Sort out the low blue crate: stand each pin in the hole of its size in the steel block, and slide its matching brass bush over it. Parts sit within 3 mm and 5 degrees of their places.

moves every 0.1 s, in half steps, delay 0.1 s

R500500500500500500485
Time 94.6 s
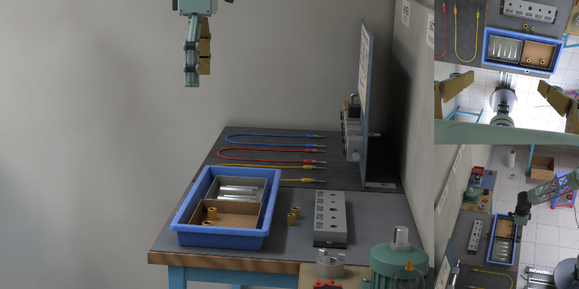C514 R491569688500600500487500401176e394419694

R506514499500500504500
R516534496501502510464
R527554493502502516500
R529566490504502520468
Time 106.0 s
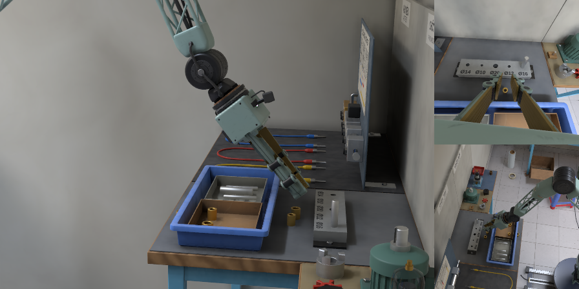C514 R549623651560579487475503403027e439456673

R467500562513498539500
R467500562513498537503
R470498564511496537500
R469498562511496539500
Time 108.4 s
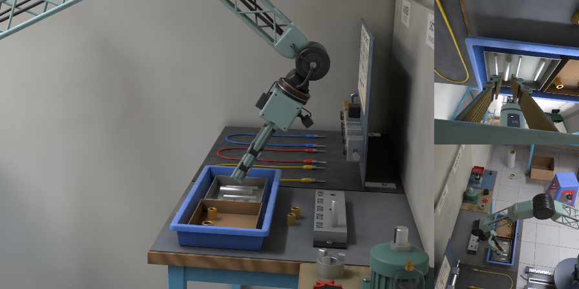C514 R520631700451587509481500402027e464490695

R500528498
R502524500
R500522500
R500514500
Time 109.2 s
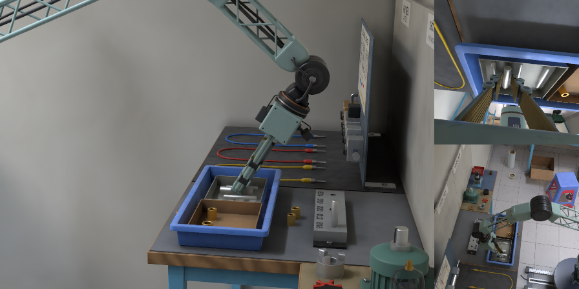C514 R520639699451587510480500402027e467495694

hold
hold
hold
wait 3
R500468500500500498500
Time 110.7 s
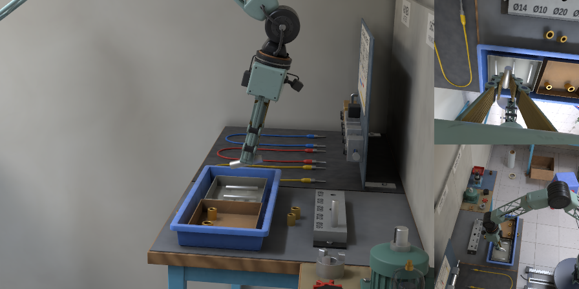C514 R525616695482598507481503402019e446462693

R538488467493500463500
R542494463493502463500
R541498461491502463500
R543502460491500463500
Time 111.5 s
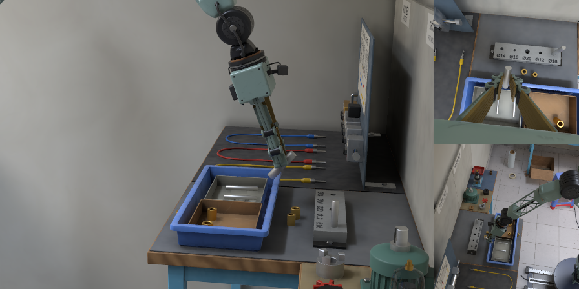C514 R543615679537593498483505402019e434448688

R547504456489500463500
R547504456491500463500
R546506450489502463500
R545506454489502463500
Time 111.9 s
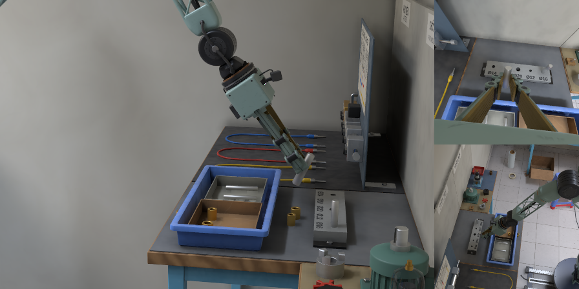C514 R554615670561579493484503401019e436451685

R547506458489502463500
R547512456490502465500
R545518458490500465500
R529530472493500477500
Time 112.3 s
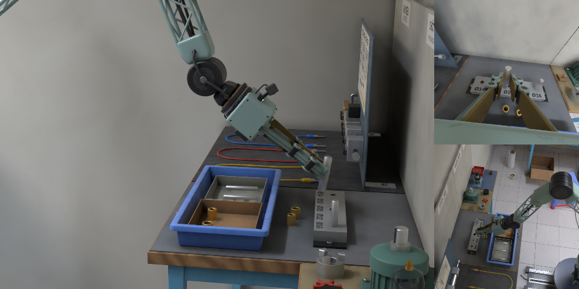C514 R564616661580559488484501401019e444461680

R511542489
R502534498
R500518500
R498506500500500500500
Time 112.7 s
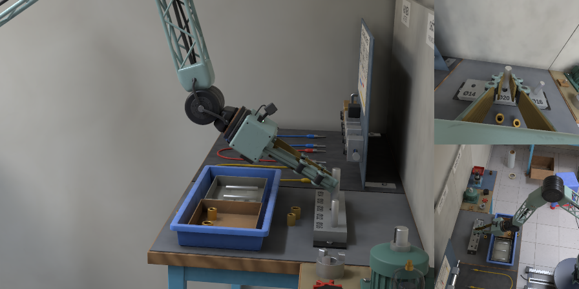C514 R568623657586550486484500401019e452472676

R500502500
hold
hold
hold
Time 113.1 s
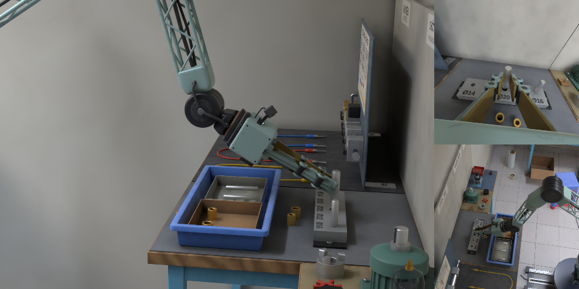C514 R568624657586550486484500401019e452472676

hold
R498500500
R498502500
R500506500
R500508500
R500508500
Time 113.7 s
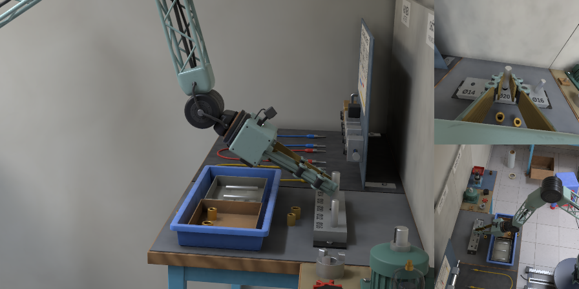C514 R568625657585550486484500401019e453473676

R500508500
R500510500
R500510500
R500510500
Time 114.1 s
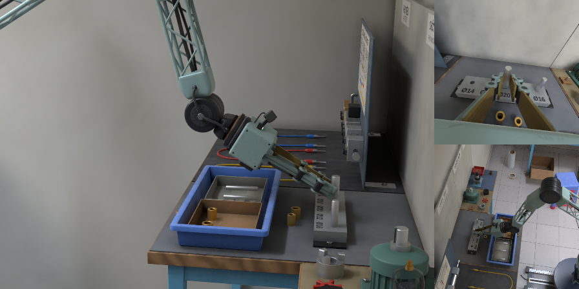C514 R568627657586550486484500401019e454475676

R500512500
R500512500
R500510500
R500508500
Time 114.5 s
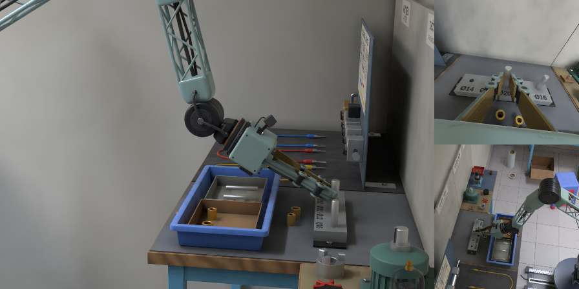C514 R568630657586550486484500401019e455477676

R500510500
R500510500
R498508500
hold
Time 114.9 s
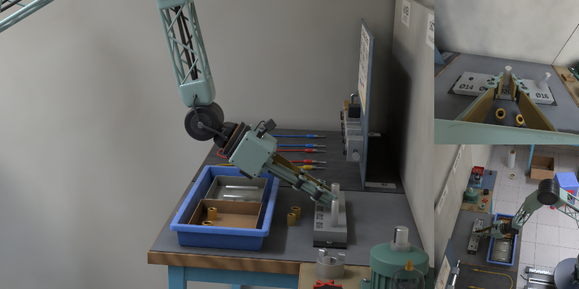C514 R568632657586550486484500401019e456479676

R500500500
hold
hold
R500500500500500500510
R500500500500500500508
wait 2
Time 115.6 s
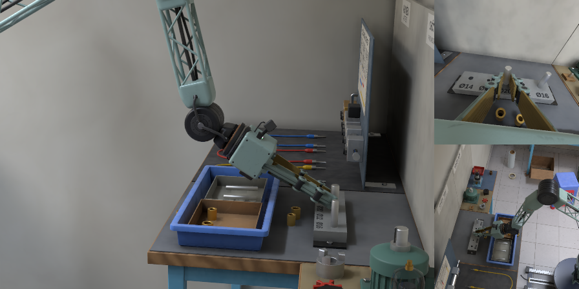C514 R568633657586550486484500401024e457479676

hold
hold
hold
hold
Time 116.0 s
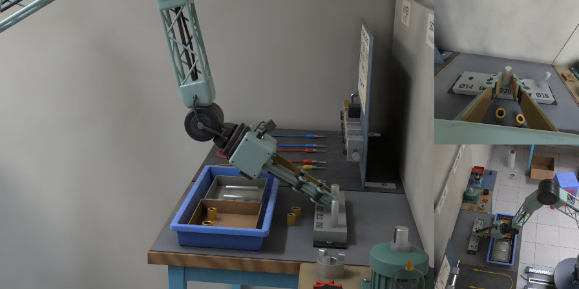C514 R568633657586550486484500401027e457479676

hold
hold
R481482508501500506500
R464466517504500514500
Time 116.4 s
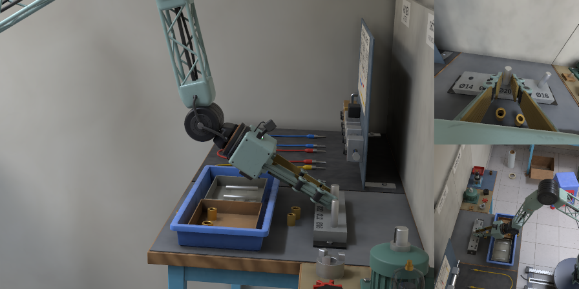C514 R568633657585551486484500401027e457479676

R457466526505500524500
R461486529506498533500
R462490533509498539500
R460488531509500541500
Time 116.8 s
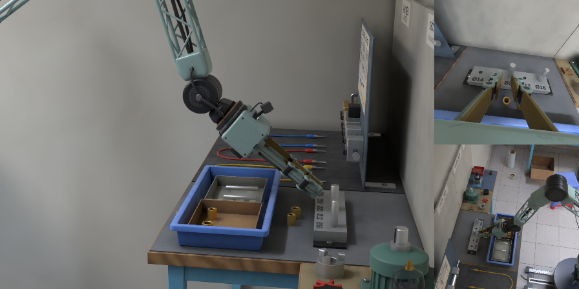C514 R559627663575565489485500401027e448466679

R460488531509498541500
R460488533509498541495
R458488531507498541500
R460490535507498539500
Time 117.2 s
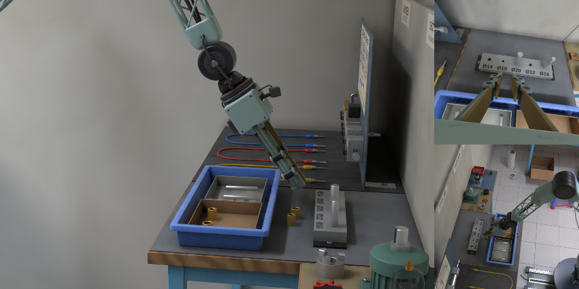C514 R550624670553584493485502401023e440456683

R460490533507498539500
R462490533509498541495
R462488531507498541500
R464490531507498539500
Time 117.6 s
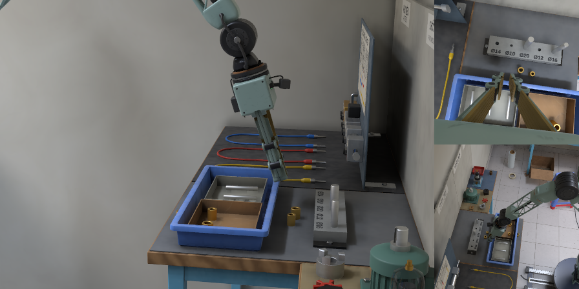C514 R540622677527596498486502401017e438453686

R462490533507498539500
R461492529507498539500
R463492529507498539500
R465492528507498539500
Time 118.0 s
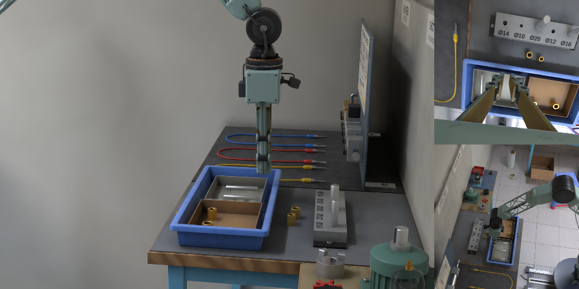C514 R532620683499600501487501401017e442457689

R467498526505498542500
R469506526505498542500
R472522522505498542500
R478538517505500540500
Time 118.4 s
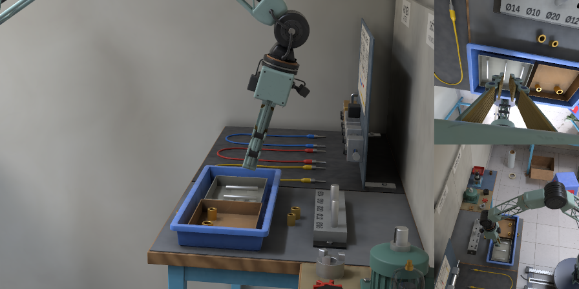C514 R525619689471596504488501401017e451468691

R487552510504500534500
R492550503503500526500
R496532500502500514500
hold
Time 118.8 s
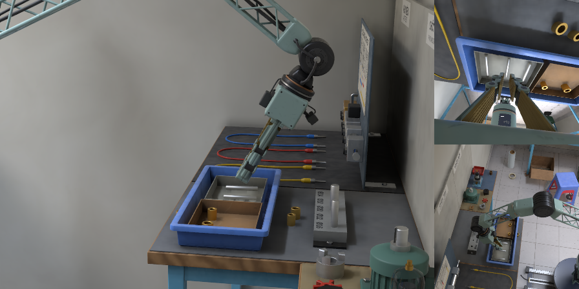C514 R522629690451587505489500401017e464489691

hold
hold
hold
R500500500
R500508500
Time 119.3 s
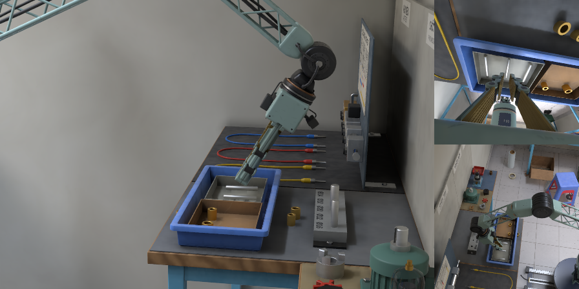C514 R522629690451587506489500401017e465491691

R502524500
R502532500500502502500
R500532500
R500528500
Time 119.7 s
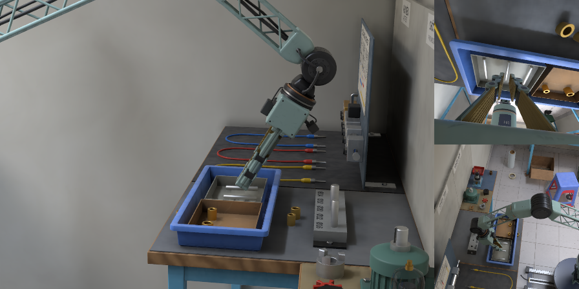C514 R522633691450586506488500401017e466494691

R500524500
R500518500
R500510500
hold
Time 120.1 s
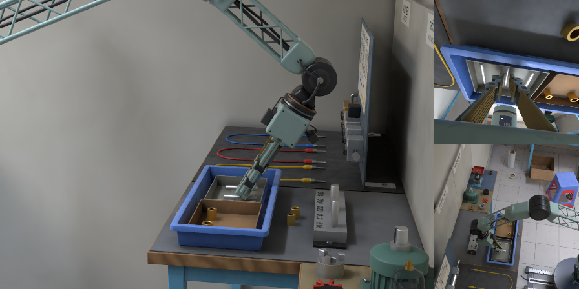C514 R522639690450586506488500401017e468498691

R500500500500500498483
hold
hold
hold
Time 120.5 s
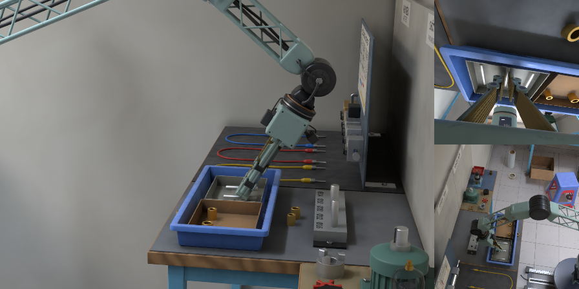C514 R522639690450587506488500401009e468497691

hold
hold
R500468500500500498500
R500438500499500494500
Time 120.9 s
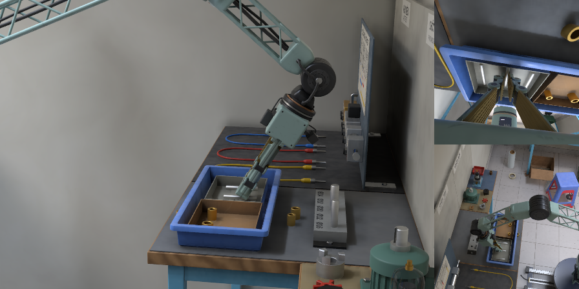C514 R522637690451587506488500401008e467496691

R504424498498500482500
R508430497499498472500
R513438494498498468500
R519448492496500464500
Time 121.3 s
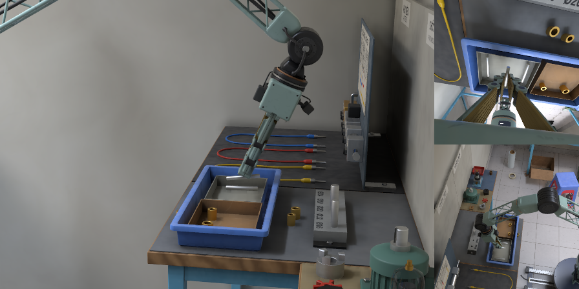C514 R523623690465593505489501401008e459480691

R525462489496502464500
R529470486495500462500
R534480486495500462500
R536486485495500462500
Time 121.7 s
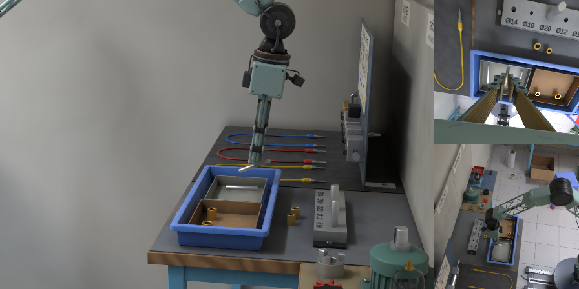C514 R530615687495600502488502401008e442457691

R538494483495500462500
R540500483495500462500
R544502482493500461500
R546504480493502461500
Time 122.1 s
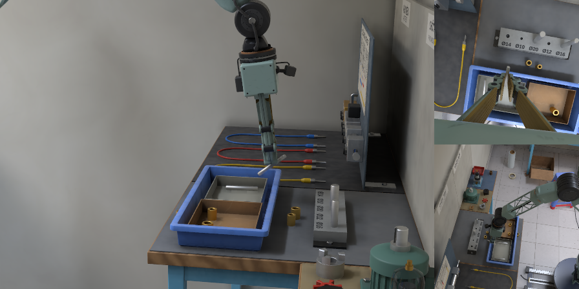C514 R538615684519598500489502401008e437451690

R544504480495502462500
R546506480495500462500
R546504480493500463500
R546506478493500463500
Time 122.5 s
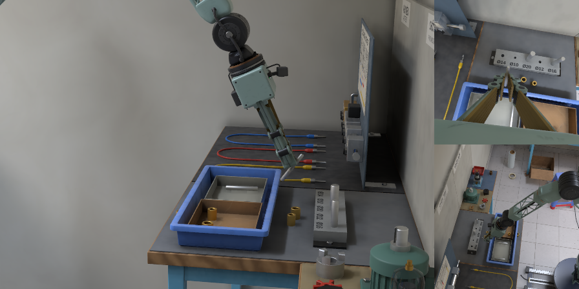C514 R548616680545589497489502401008e435449689

R546506478493500461500
R547506476493500461500
R548506478493500463500
R548506480493500463500
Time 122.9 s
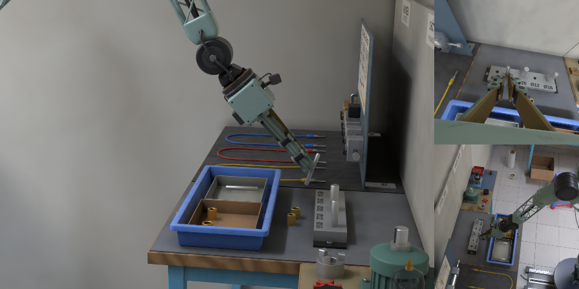C514 R559616675568573493489501401008e438453687

R546512480493500463500
R546518480493502463500
R533530486495502472500
R513542494
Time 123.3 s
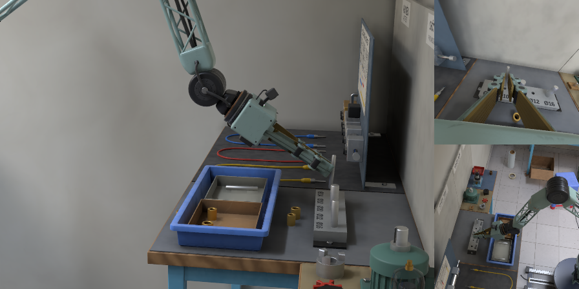C514 R568619671584553491489500401008e448464685

R502536500500500496500
R500520502
R498508500
hold
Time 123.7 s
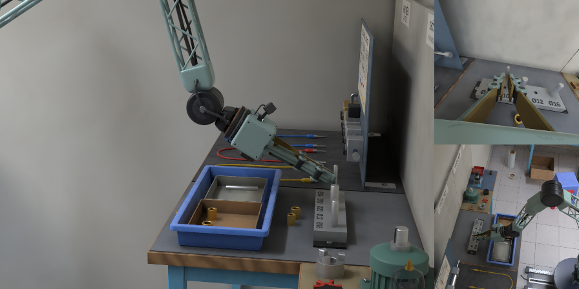C514 R569625671586549490489500401008e453473684

hold
hold
R500502500
hold
R502504500
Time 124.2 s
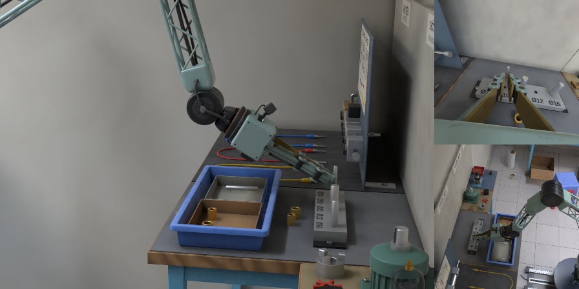C514 R569625671586550490489500401008e454473684

R500506500
R500508500
R500510500
R500512500
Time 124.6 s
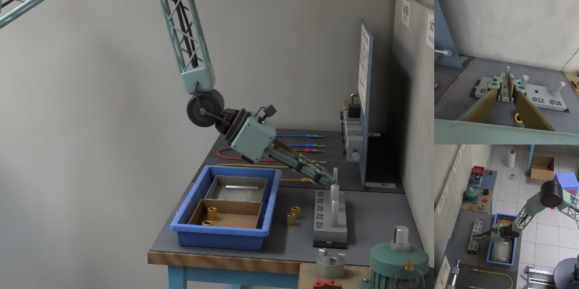C514 R569626671586550490489500401008e454474684

R500512500
R500512500
R500512500
R500512500
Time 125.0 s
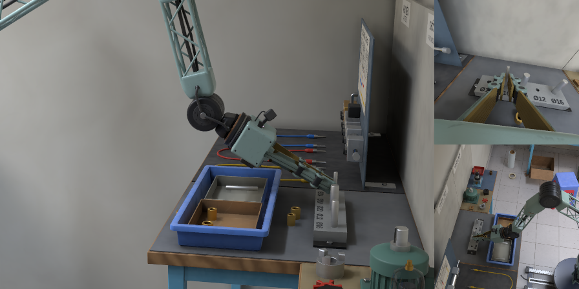C514 R569629671586550490489500401008e456476684

R500512500
R500510500
R500510500
R500510500
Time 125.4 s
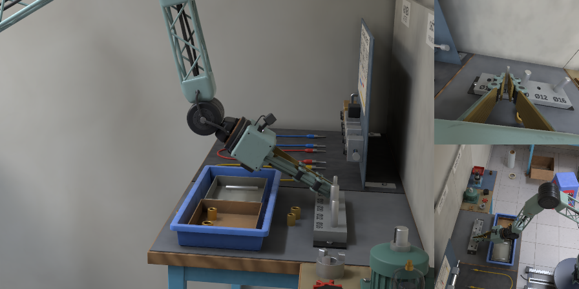C514 R569632671586550490489500401008e457478683

R500506500
hold
hold
R500500500500500500510
R500500500500500500508
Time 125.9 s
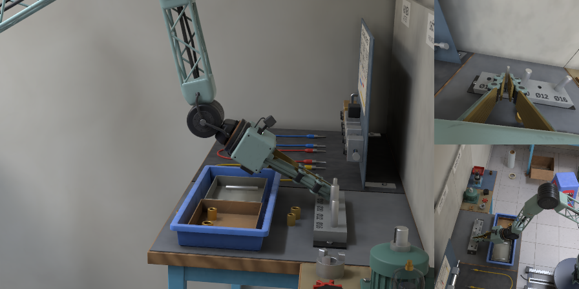C514 R569633671586550490489500401008e458479683

hold
hold
hold
hold
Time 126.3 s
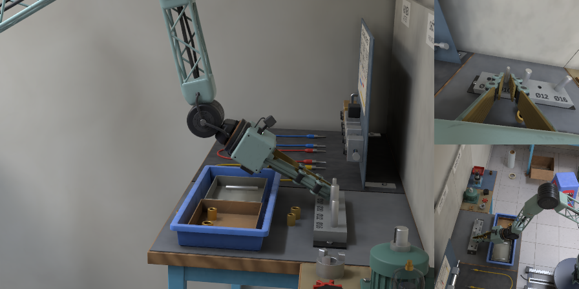C514 R569633671586550490489500401017e458479683

hold
hold
hold
hold
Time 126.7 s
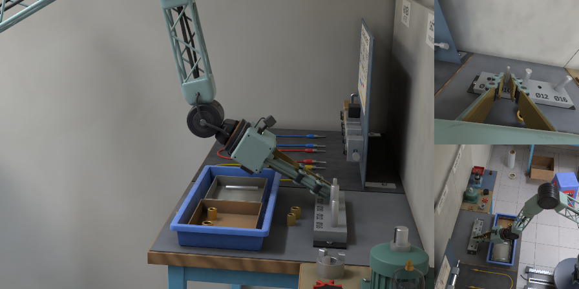C514 R569633671586550490489500401017e458479683

R486474502500500500503
R474450505
R468450516504500514500
R469474528505500528500
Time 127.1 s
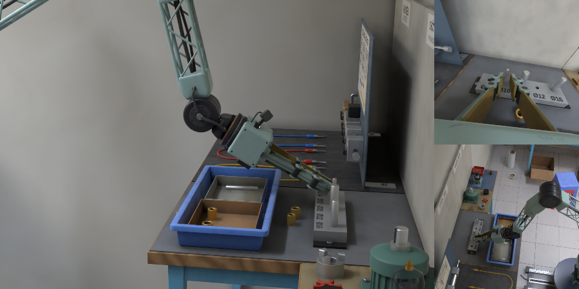C514 R565626672586551491489500401020e452470685

R466486532506498535500
R466494534507498537500
R466500532507500539500
R464500535507500539500
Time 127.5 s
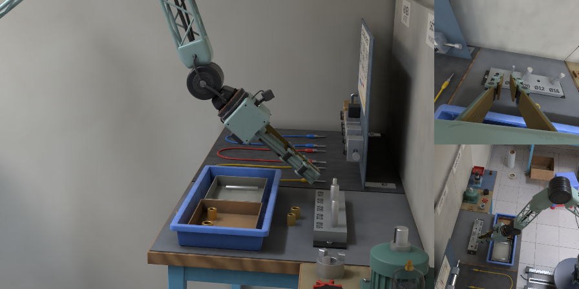C514 R558623679571570493489502401020e443458689

R462498535509500539500
R464498535509498537500
R466498534507498537500
R466500534507500539500
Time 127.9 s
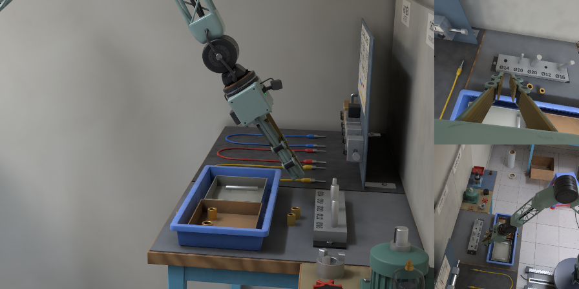C514 R550623686549587497489503401020e439454692

R466498536507500539500
R468500532507498537500
R468500532507498537500
R468500532505498538500
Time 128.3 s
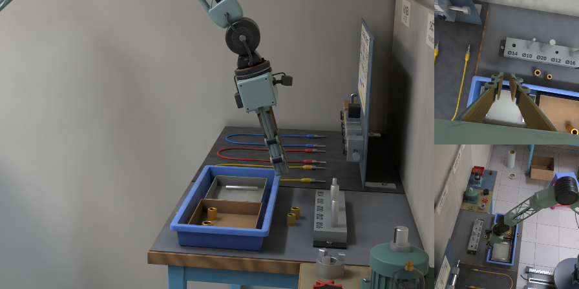C514 R542623693523597501488504401020e441456695

R468500532505498538500
R467500530505500538500
R467502530505500540500
R469502530505498540500
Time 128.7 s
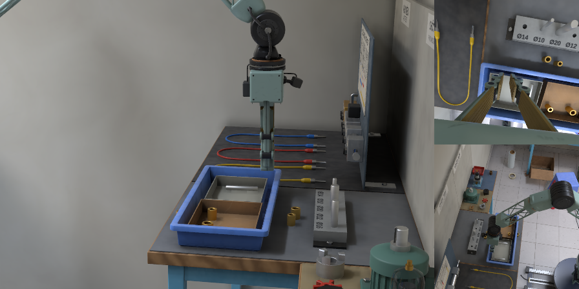C514 R535622699500600503488503401020e446461697

R469502530505498538500
R469502528505498538500
R471510526505498538500
R475520523503498538500
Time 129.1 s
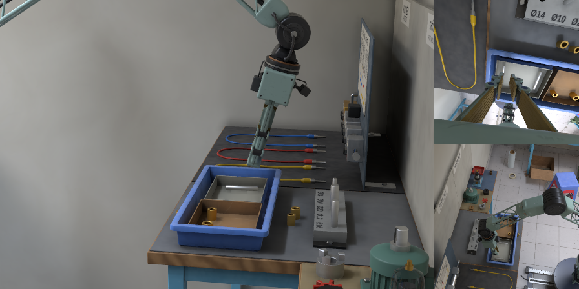C514 R528622705473596505489502401020e454473700

R482534516502498532500
R489544509503500524500
R494532503502500514500
hold
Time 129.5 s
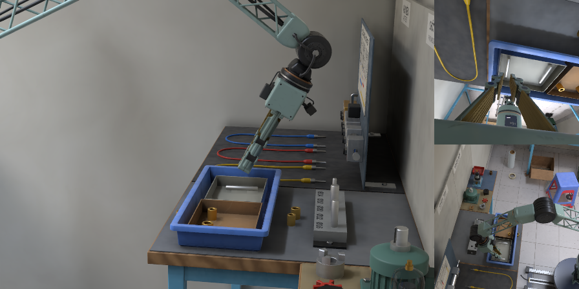C514 R524629709451587505489500401020e466493702

hold
hold
hold
hold
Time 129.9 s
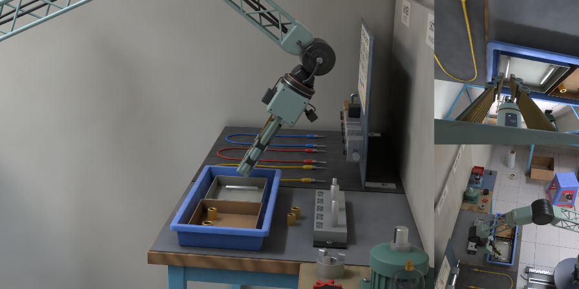C514 R524629709450586505490500401020e466493702

R502516500
R502532498
R501536494
R499528490
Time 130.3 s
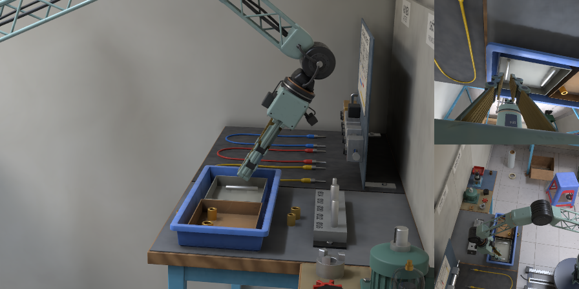C514 R524633709450586505490500401020e467495702

R499524490
R499524490
R499514492
R500504496
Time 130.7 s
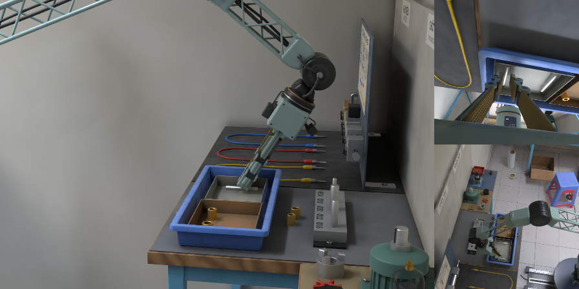C514 R524639707450586505490500401020e469499701

hold
R500500500500500498480
hold
R500500500500500500500
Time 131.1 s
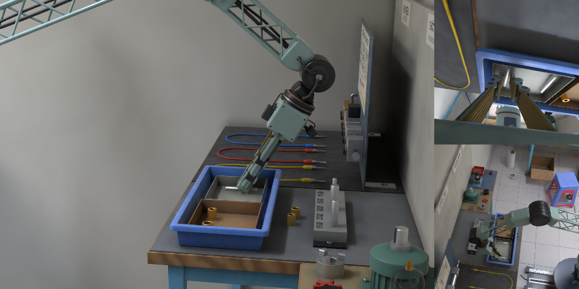C514 R524639706450587505490500401020e469498700

hold
R500500500
hold
hold
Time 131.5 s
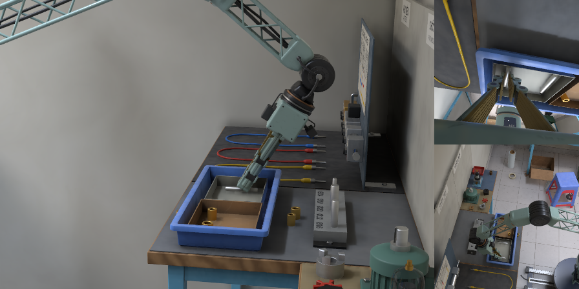C514 R524639706450587505490500401011e469499700

hold
R500468500500500498500
R502438500499500494500
R503420496500500482500
R507424489499500474500
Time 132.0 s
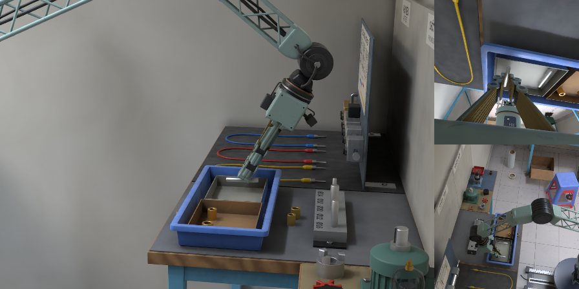C514 R524630706454589505490500401011e466493700

R511432478498502468500
R521448471498502464500
R524462463498504464500
R527472458498504464500
